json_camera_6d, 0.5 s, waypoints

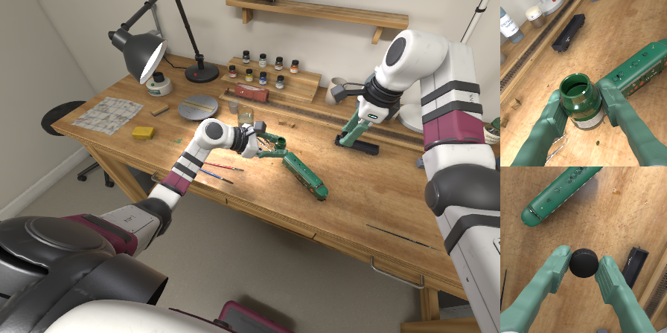R 248 -81 536, -12 51 85, 35 -78 52, 28. L 88 -58 625, 89 11 44, 15 84 -51, 30. Camera 1446, 0 -62 -78
{"right": {"position": [0.248, -0.081, 0.536], "rotation": [-0.929, -0.359, 0.091, 0.352, -0.779, 0.519], "gripper": 0.028}, "left": {"position": [0.088, -0.058, 0.625], "rotation": [0.428, -0.526, -0.735, 0.154, 0.844, -0.514], "gripper": 0.030}}

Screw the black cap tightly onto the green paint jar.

{"right": {"position": [0.248, -0.081, 0.536], "rotation": [-0.929, -0.360, 0.091, 0.352, -0.779, 0.519], "gripper": 0.000}, "left": {"position": [0.195, -0.041, 0.607], "rotation": [0.462, -0.466, -0.754, 0.026, 0.858, -0.513], "gripper": 0.000}}
